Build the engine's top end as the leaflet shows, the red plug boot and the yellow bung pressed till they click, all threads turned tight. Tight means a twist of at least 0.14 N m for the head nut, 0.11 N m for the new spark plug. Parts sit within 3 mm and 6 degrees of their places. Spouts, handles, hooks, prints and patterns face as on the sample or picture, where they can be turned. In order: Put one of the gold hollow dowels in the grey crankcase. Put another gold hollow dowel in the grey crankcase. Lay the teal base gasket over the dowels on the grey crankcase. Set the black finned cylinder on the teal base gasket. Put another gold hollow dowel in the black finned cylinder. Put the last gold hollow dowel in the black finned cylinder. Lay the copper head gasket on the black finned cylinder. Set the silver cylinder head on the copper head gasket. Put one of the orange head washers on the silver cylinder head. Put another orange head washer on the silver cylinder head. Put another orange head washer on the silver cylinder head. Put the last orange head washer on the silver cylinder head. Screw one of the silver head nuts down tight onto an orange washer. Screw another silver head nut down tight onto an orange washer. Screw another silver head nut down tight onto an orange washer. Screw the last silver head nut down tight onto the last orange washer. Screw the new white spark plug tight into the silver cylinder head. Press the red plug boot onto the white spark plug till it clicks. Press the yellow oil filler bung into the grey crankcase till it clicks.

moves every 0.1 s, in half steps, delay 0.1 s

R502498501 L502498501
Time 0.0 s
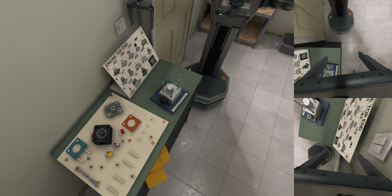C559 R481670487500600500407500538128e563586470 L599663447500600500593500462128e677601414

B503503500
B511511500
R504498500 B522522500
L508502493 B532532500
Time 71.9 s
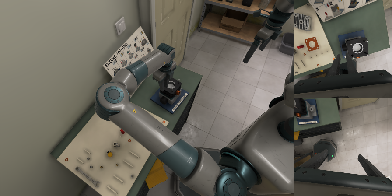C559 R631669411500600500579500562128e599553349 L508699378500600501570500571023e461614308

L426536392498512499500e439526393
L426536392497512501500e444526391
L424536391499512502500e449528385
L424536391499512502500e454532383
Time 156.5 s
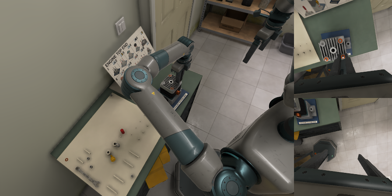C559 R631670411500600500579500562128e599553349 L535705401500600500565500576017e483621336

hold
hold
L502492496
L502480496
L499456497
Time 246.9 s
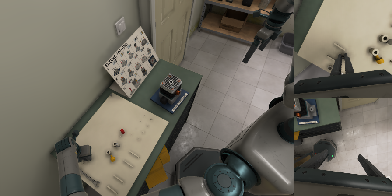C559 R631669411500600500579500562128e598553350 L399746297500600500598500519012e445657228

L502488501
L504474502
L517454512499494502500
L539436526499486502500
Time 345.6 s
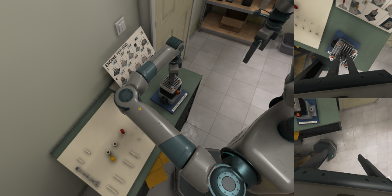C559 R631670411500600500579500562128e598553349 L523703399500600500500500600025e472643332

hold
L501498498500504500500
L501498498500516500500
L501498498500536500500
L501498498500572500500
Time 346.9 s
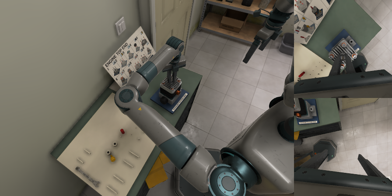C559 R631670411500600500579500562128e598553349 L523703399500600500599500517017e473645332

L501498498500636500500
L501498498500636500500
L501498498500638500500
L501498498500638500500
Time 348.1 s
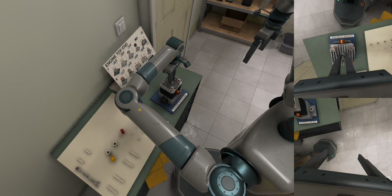C559 R631670411500600500579500562128e598553349 L523703399500600500429500429017e472647332

L501498498500534500500
hold
L502498496
hold
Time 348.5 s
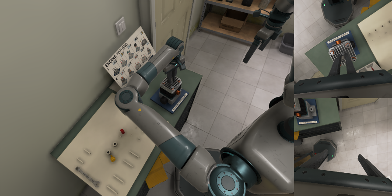C559 R631670411500600500579500562128e598553349 L523703399500600500417500445019e473647332

L502498496500502500511
hold
hold
hold
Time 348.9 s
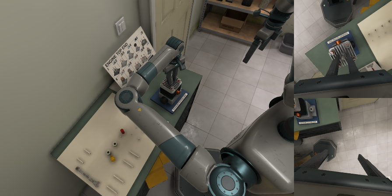C559 R631670411500600500579500562128e598553349 L523703399500600500416500445030e473647332

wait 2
L501482498
L501464498
L501428498
L500402496e507426499
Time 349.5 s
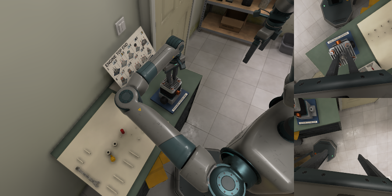C559 R631670411500600500579500562128e598553349 L523700399500600500416500446030e473643332

L495382491e505402489
L487382485e502400481
L471404472e488414464
L454436457500498500500e472438450
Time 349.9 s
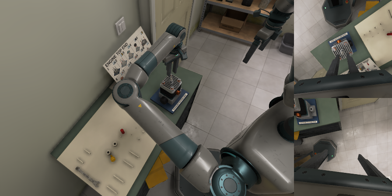C559 R631670411500600500579500562128e598553349 L522683399500600500416500446030e473630331

L431480440e448474430
L417514427500496500500
L410540422
L410554422498496499500
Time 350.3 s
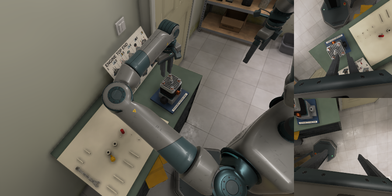C559 R631670411500600500579500562128e598553349 L512676390500600501417500445030e466623320

L414560424498496499500
L416562424
L416562424500496500500e449542409
L414562424499496502500e454540407
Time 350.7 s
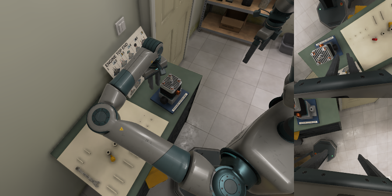C559 R631669411500600500579500562128e598553349 L494688375500600500418501443030e452633299

L413562425499496502500e460536405
L415562426500496500500e464544405
L415560426500496500500e470540405
L416560424500496500500
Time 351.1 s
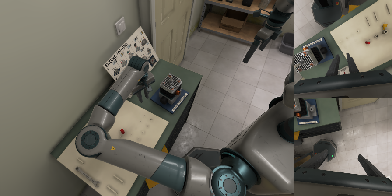C559 R631669411500600500579500562128e598553349 L481698364500600500419500441030e446638286

L416560424499496502500
L416562424
L418560430499496502500
L423560432
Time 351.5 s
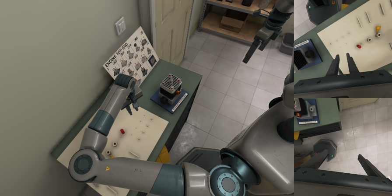C559 R631669411500600500579500562128e598554349 L465709351500600500421500439030e442645269

L430558437500496500500
L435560444
L448560455
L461560465499498502500
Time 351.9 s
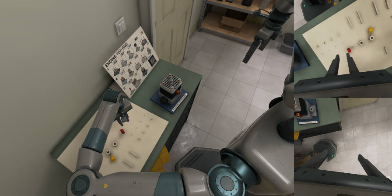C559 R631669411500600500579500562128e598554349 L452720339501600500422501437030e441651255

L479552479
L492544490
L501524498
hold
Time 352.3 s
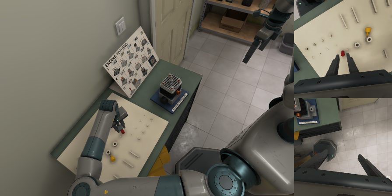C559 R631669411500600500579500562128e598554349 L446730335500600500423500437030e442655250

hold
L503498499
hold
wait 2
L504496502
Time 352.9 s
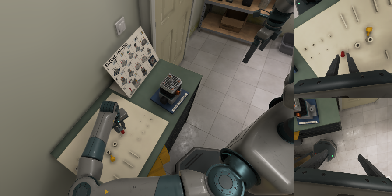C559 R631669411500600500579500562128e598554349 L446732335500600500423500437030e442656250

L505496502
hold
hold
hold
L503508499
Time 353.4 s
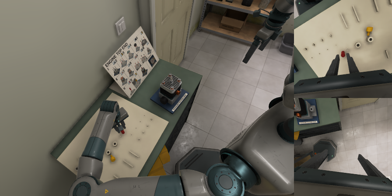C559 R631669411500600500579500562128e598554349 L447732335500600500423500437030e442656251

L502518501
L503532499
L502536501
L503538499
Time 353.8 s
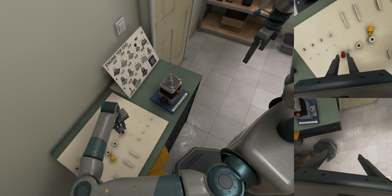C559 R631669411500600500579500562128e598554349 L447735335500600500423500437030e442657251

L503536499
L503528499
L503520499
hold
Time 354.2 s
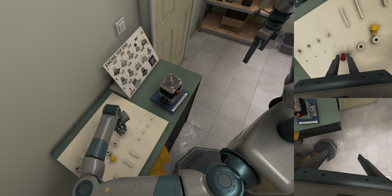C559 R631669411500600500579500562128e598554349 L447742335500600500423500437030e442660252

hold
hold
L503498499500500500470
hold
hold
